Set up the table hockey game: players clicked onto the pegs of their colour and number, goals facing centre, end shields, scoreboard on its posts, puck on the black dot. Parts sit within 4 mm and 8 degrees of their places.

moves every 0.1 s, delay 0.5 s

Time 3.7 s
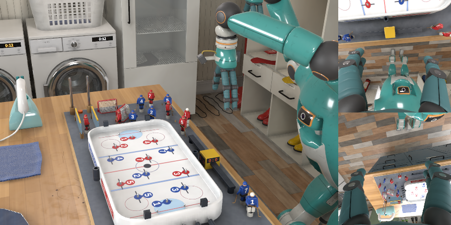C525 R570593618501600500520500402126t500425646i512574647m488574647e600570676 L540622539500600501479499598126t500575645i512426647m488426647e595580492

hold
R501496500 L501496500e497502498
R502488500500500501500e504489500 L502487500500500501500e494503496
R503480500e506481500 L502478500e494498497
R504474501500500501500e506477500 L502472500500500501500e495493501
R503473501500500501500e504477499 L501471501e497490504
R501476501e501479499 L501476501e499489505
R500480500e497482500 L500481500500500500500e501488505
R498483500e494485501 L499484500e502489507
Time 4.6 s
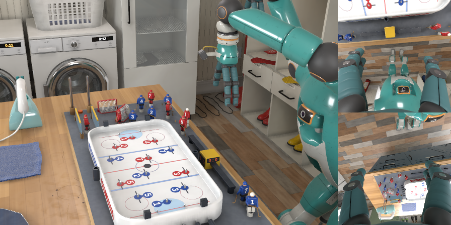C525 R571589618500600500520500402126t500425646i512574647m488574647e601568676 L540617539499600501479499598126t500575645i512426647m488426647e594580492

R501485501499500501500e502484504 L497492500500500499500e502492508
R503492501e506489504 L496503499500500498500e499501506
L497507500e497506502
hold
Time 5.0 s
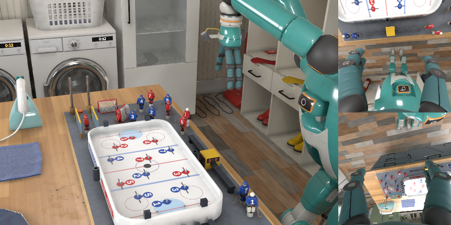C525 R572577619499600500520500402126t500425646i512574647m488574647e603558676 L541605540498600500479499598126t500575645i512426647m488426647e593576493

hold
hold
L501498500500500500500
hold
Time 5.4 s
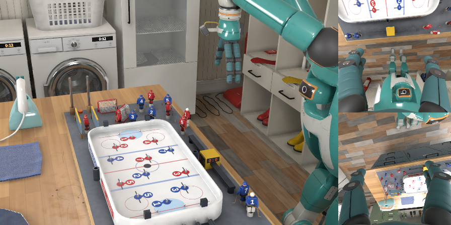C525 R573572619498600499520500402126t500425646i512574647m488574647e603551677 L540603539499600500479500598126t500575645i512426647m488426647e594572496

hold
hold
hold
hold
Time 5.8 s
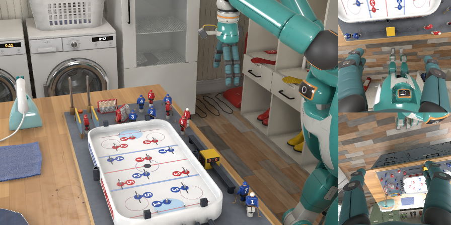C525 R573572619498600499520500402126t500425646i512574647m488574647e603551677 L540603539499600500479500598126t500575645i512426647m488426647e593574496

R499505506500500499500 L507499504500506500500t500497500i500503500m500503500e504496497
R497513512501500498500 L514499509500513501500t500488500i500512500m500512500e507491495
R495524522 L523499515499521501500t500488500i500512500m500512500e512483495
R493533530 L531498521499529501500t500489500i500511500m500511500e516479495
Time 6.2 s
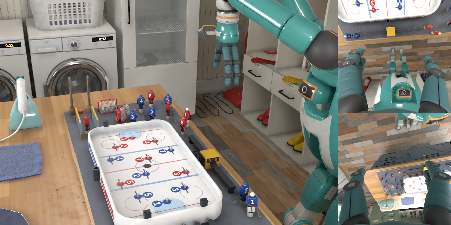C525 R572572619498600499520500402126t500425646i512574647m488574647e603551677 L539603539500600500479500598126t500575645i512426647m488426647e593574496

R492539536 L537499525499534500500t500493500i500511500m500511500e512486496
R491541538 L540499526499537500500t500494500i500511500m500511500e506493498
R492537533 L540501526499537500500t500495500i500511500m500511500e502497500
R493532528 L539504525499537500500t500494500i500511500m500511500e500500500
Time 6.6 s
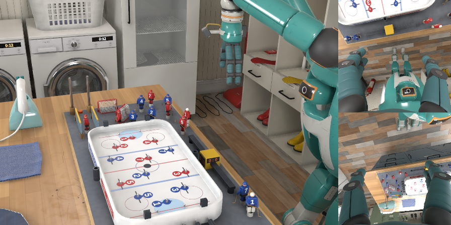C525 R572576622500600500520500402126t500425646i512574647m488574647e603553679 L543603542499600500492500600118t500568646i512433647m488433647e594572495

R495521520 L536512522499534500500t500493500i500511500m500511500
R497514513 L530525519499528500500t500492500i500511500m500511500
R498509507 L519541512499518499500t500491500i500511500m500511500
R499505504 L509553506500508499500t500491500i500512500m500512500
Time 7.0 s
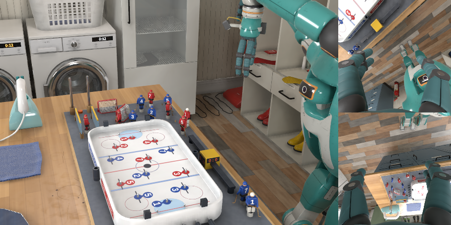C525 R568593638500600500520500402126t500425646i512574647m488574647e604563694 L560603553498600499543502590095t500558646i512447647m488447647e599566493

R499502502 L503559502t500491500i500512500m500512500e489525494
L501559500500501500500t500492500i500512500m500512500e490525495
L500553500t500490500i500506500m500506500e489528496
L500544501501500500500t500489500i500506500m500506500e490529497
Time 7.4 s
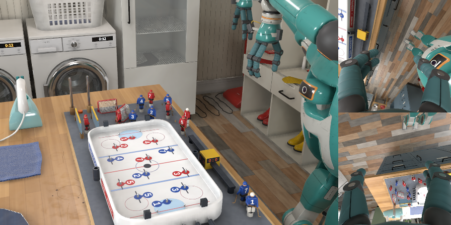C525 R566602646500600500521500402126t500425646i512574647m488574647e606571703 L574612562496600498579505561075t500550646i512459647m488459647e598568494

L500534500t500488500
L500521500t500497499
L500513500t500492498i500508498m500508498
L500508500t500495500i500501500m500501500
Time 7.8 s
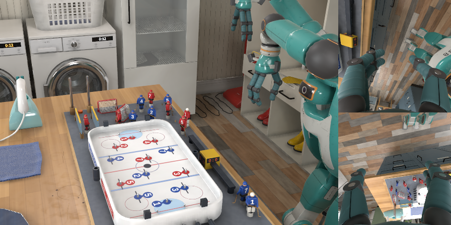C525 R566603646500600500521500402126t500425646i512574647m488574647e606572704 L575637563497600497582504557051t500540646i512472647m488472647e593578492

Lt500491498i500506498m500506498
Lt500483495i500511497m500511497
Lt500499500i500498500m500498500
hold
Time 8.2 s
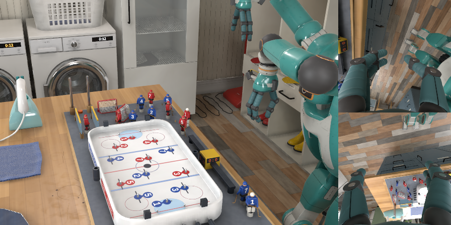C525 R566603646500600500521500402126t500425646i512574647m488574647e606571703 L575650563497600498582504557037t500530646i512476647m488476647e589588491

Lt500508503i500492502m500492502
hold
hold
hold
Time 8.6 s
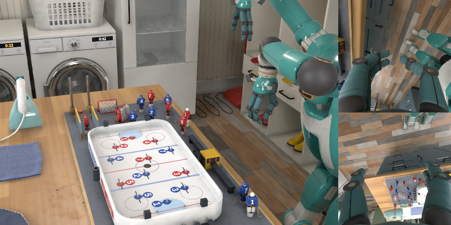C525 R566603646500600500521500402126t500425646i512574647m488574647e606571703 L575652563497600498582504557016t500517643i512485645m488485645e589589491

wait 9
B503499499
B511494495
B522488489
B534482483
B543476478
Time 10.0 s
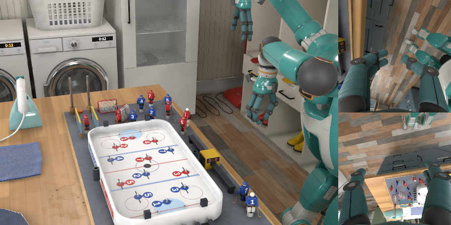C525 R566603646500600500521500402126t500425646i512574647m488574647e606571703 L575652563497600498582504557029t500524645i512478646m488478646e589589491

B550473475
B553471474
B554470473
B552471474
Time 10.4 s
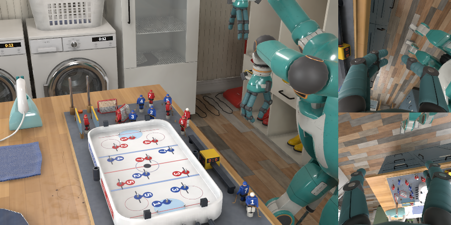C525 R561603650499600500518500402126t500425646i512574647m488574647e603571706 L569651567496600498583504555029t500524645i512478646m488478646e583589493

B547474476
B541478479
B532483484
B520489490
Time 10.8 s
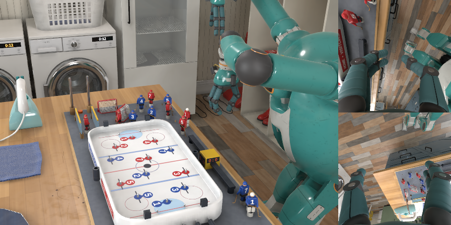C525 R542603665500600500511500401126t500425646i512574647m488574647e589571717 L543652581496600499587504549029t500524645i512478646m488478646e553589506

B508495496
hold
hold
hold
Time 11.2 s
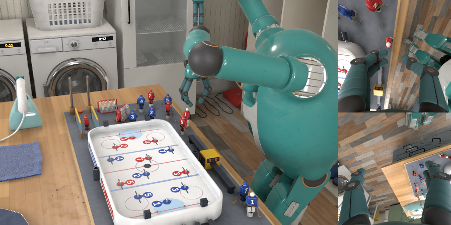C525 R525603680500600500504500400126t500425646i512574647m488574647e576571729 L520652597497600499590504542029t500524645i512478646m488478646e525589522

hold
hold
hold
hold
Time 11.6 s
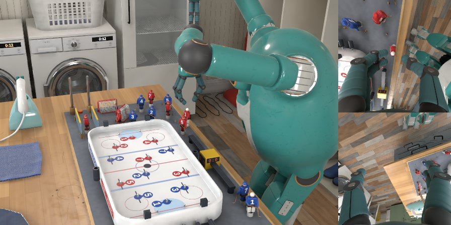C525 R523603683500600500503500400126t500425646i512574647m488574647e573571732 L518651599496600499591504541029t500524645i512478646m488478646e518589526

hold
hold
L497503498
L495506496500499500500
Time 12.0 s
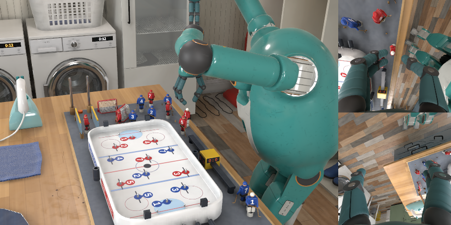C525 R523603683500600500503500400126t500425646i512574647m488574647e573571732 L517652599496600499591504541029t500524645i512478646m488478646e518589526

L497507497
L499506499
hold
L500501500
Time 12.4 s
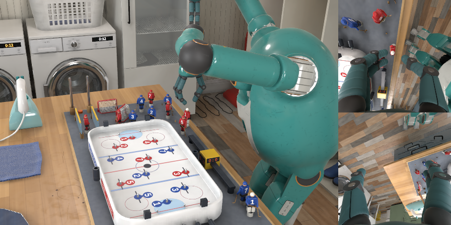C525 R523603683500600500503500400126t500425646i512574647m488574647e573571732 L517652599496600499591504541029t500524645i512478646m488478646e518589526

hold
hold
hold
L500508500500499500500t500498500i500501500m500501500
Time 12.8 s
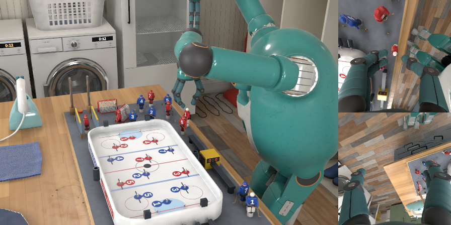C525 R523603683500600500503500400126t500425646i512574647m488574647e573571732 L516654598496600499591504542029t500524645i512478646m488478646e518591525

L500516500500498500500t500495499i500504499m500504499
L501519501t500499500i500501500m500501500
L500516500t500496499i500504499m500504499
L500511500t500496501i500504501m500504501
L500507500
Lt500497501i500504501m500504501
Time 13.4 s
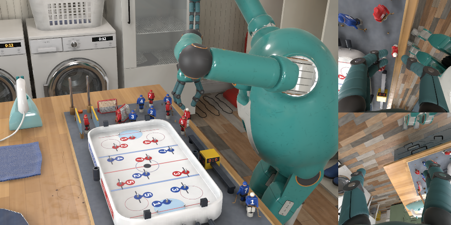C525 R523603683500600500503500400126t500425646i512574647m488574647e573571732 L516657598496600499590504543028t500523645i512478646m488478646e518592525

L500501500t500495500i500505500m500505500
Lt500494500i500506500m500506500
Lt500494500i500506500m500506500
Lt500499499i500502499m500502499
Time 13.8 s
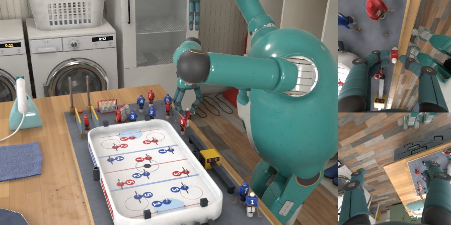C525 R523603683500600500503500400126t500425646i512574647m488574647e573571732 L516663598496600499590504544020t500519645i512482646m488482646e517596525

Lt500495497i500504498m500504498
Lt500491496i500506497m500506497
Lt500489495i500507497m500507497
L500499500t500490496
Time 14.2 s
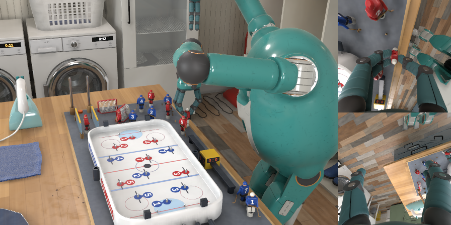C525 R523603683500600500503500400126t500425646i512574647m488574647e573571732 L516663598496600499590504544011t500514646i512486647m488486647e516596525

L500491500t500490496i500508497m500508497
L499480499
L497467497500499500500
L493459494500496500500
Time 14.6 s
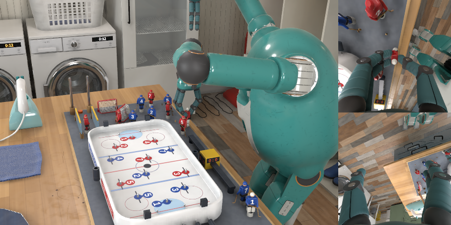C525 R523603683500600500503500400126t500425646i512574647m488574647e573571732 L516663598496600499590504544010t500514645i512487647m488487647e516596525

L482462484500491500500
L470472473499486499500e512486479
L461484465499482499500e512493476
L456495462500480500500e511500477
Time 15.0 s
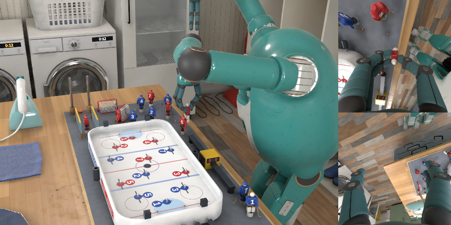C525 R523603683500600500503500400126t500425646i512574647m488574647e573571732 L516657598496600499590504544009t500513645i512487647m488487647e517594525

L455500460500480500500
L455500459499479500500
L455501459499479501500
L456502460499479501500
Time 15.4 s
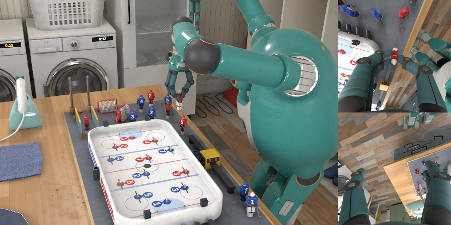C525 R523603683500600500503500400126t500425646i512574647m488574647e573571732 L506643589497600498581503558009t500513645i512487647m488487647e521586519

L461506465500481501500
L468509472500485501500
L479511482499490501500
L488512490499495500500
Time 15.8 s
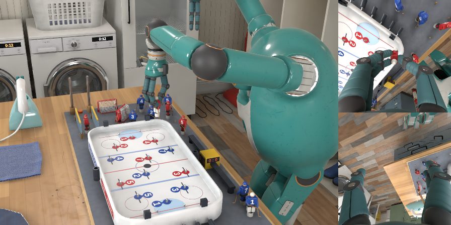C525 R523603683500600500503500400126t500425646i512574647m488574647e573571732 L487642571499600497560503580009t500513645i512487647m488487647e525587510

L495511496
L499508499500500501500
hold
hold
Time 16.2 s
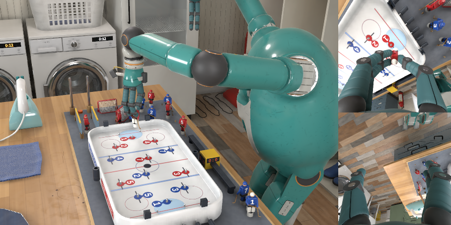C525 R523603683500600500503500400126t500425646i512574647m488574647e573571732 L471645557499600497537503593009t500513645i512487647m488487647e526591508

L500500501
hold
hold
hold
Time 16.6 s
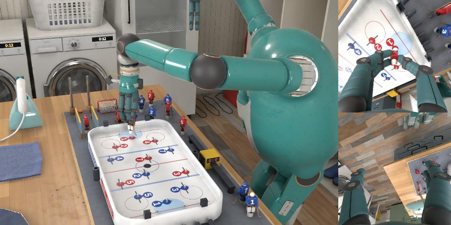C525 R523603683500600500503500400126t500425646i512574647m488574647e573571732 L469649555499600496534504594009t500513645i512487647m488487647e525593508

L501501500
L501503499
L501505499
L501505499499500500500
L501505500
L501506500
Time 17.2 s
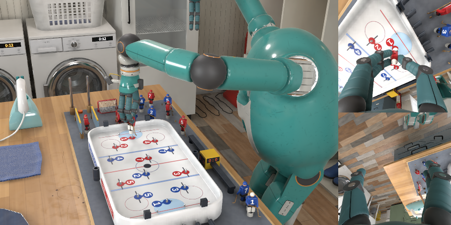C525 R523603683500600500503500400126t500425646i512574647m488574647e573571732 L469649555498600496535504594009t500513645i512487647m488487647e525593508

L500506500
L500505500
L500505500
L500506500
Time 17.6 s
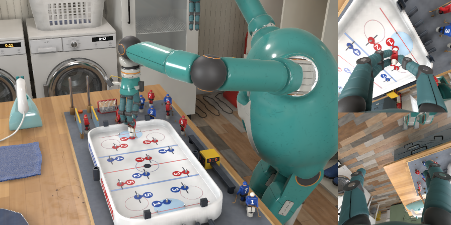C525 R523603683500600500503500400126t500425646i512574647m488574647e573571732 L470651555498600496535505594009t500513645i512487647m488487647e525594507

L500508500
L500509500
L499500500500500500500
L500500500
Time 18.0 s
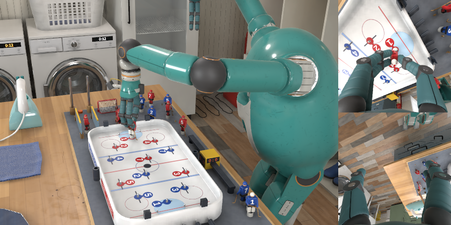C525 R523603683500600500503500400126t500425646i512574647m488574647e573571732 L470653555498600495535505594009t500513645i512487647m488487647e525595507

hold
hold
hold
hold
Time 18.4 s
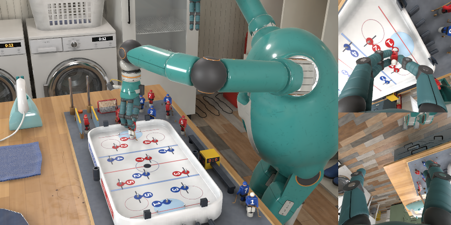C525 R524603683500600500503500400126t500425646i512574647m488574647e573571732 L470654555498600495534505594009t500513645i512487646m488487646e525595507

hold
L500499500
L500498500
L500497500
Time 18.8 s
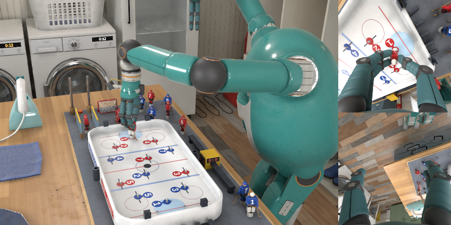C525 R523603683500600500503500400126t500425646i512574647m488574647e573571732 L470653555498600495534505594009t500513645i512487646m488487647e525595507

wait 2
L500499500t500492497i500506497m500507497
Lt500497499i500502499m500502499
Lt500501500i500499500m500499500
L500498500t500502500i500498500m500498500
L500490500t500503500i500497500m500497500
L500482501t500500499i500500499m500500499
L500478506500499500500t500504500i500496500m500496500
L500480513500497499500t500507500i500493500m500493500
L498487528500494499500
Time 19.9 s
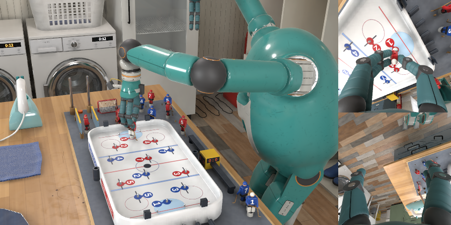C525 R523603683500600500503500400126t500425646i512574647m488574647e573571732 L470653555498600496535505594011t500514646i512486647m488486647e525595507

L497494543500492500500t500505500i500495500m500495500
L497499556500490500500
L497503560500489500500
L497510554501490500500
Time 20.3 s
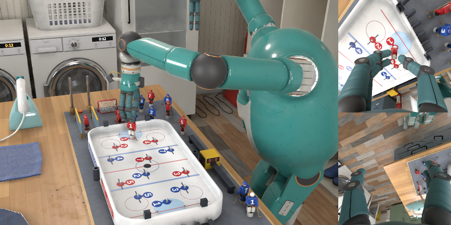C525 R523603683500600500503500400126t500425646i512574647m488574647e573571732 L470646556498600496534505594015t500516645i512484646m488484646e525592508

L498517542501492500500
L499520525500495500500
L499518510
L500514503
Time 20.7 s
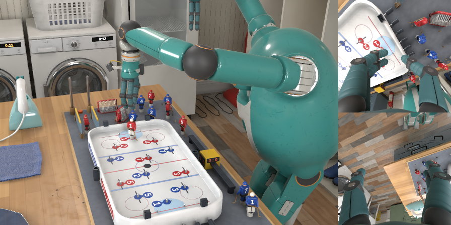C525 R523603683500600500503500400126t500425646i512574647m488574647e573571732 L469643573499600496523504597029t500523646i512478647m488478647e519590521

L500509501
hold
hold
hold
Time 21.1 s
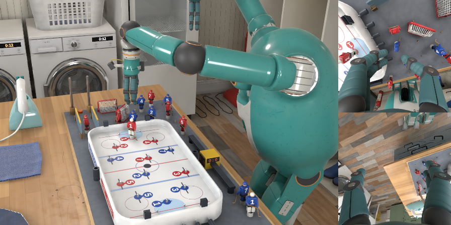C525 R523603683500600500503500400126t500425646i512574647m488574647e573571732 L468649592500600496511504599029t500524646i512477647m488477647e514594537

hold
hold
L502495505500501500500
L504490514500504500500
